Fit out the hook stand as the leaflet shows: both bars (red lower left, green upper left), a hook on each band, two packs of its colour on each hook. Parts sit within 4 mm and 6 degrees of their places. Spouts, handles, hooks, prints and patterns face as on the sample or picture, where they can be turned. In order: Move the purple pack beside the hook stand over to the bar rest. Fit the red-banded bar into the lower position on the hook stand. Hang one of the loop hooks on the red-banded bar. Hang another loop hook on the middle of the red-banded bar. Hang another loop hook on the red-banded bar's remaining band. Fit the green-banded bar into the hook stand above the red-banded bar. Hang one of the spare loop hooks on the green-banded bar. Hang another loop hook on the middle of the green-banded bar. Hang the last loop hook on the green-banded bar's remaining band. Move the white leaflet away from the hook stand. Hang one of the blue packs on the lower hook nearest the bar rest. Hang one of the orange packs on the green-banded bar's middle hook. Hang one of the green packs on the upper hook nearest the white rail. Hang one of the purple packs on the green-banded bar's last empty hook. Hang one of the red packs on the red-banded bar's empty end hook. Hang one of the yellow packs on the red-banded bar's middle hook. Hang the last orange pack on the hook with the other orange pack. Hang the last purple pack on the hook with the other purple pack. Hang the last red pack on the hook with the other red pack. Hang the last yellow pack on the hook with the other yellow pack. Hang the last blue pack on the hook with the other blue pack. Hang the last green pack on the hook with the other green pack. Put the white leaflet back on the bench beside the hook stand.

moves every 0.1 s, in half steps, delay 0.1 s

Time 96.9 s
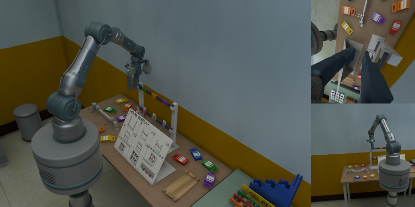C533 R463726637490598484574518564022e428610578

R403562567
R403564566500500497500
R404564565
R405564565503498497500
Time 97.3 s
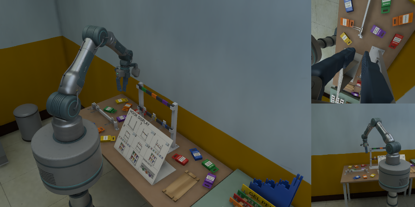C533 R443739652491598481574519564022e420618591

R406564563505498494500
R406564563508500494500
R405564563510500495500
R406566563511500497500
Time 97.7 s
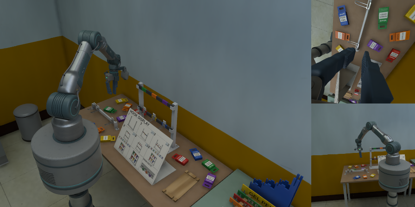C533 R423753665495599484574514565022e410628602

R406566563512500495500
R406568560515502495500
R410570556515502495500
R419574549515502498500
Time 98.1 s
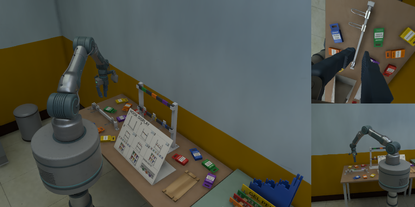C533 R402768678499600492575506566022e398640610

R435572541514502499500
R459558526511502499500
R480542511
R493520502
